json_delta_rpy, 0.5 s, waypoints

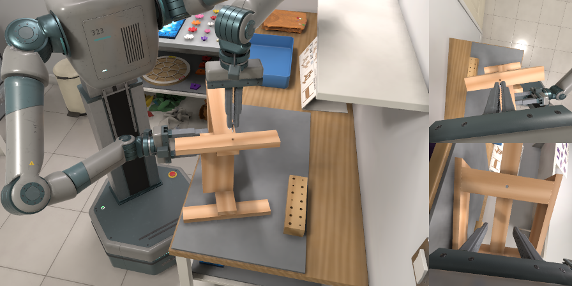R 403 135 957, 45 89 0, -5 3 100, 72. L 578 117 1187, 5 -3 -100, -45 -89 0, 6. Base. Camera 1152 -303 1818, -60 38 -71, 54 84 -1

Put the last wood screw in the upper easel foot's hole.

{"right": {"position": {"x": 24.2, "y": 49.1, "z": -0.2}, "rotation": {"roll": 0.0, "pitch": -0.1, "yaw": 0.0}}, "left": {"position": {"x": 0.2, "y": 0.7, "z": 0.0}, "grip": 0.00}, "base": {"forward": 0.1, "left": 0.0, "turn_left": 0.0}}
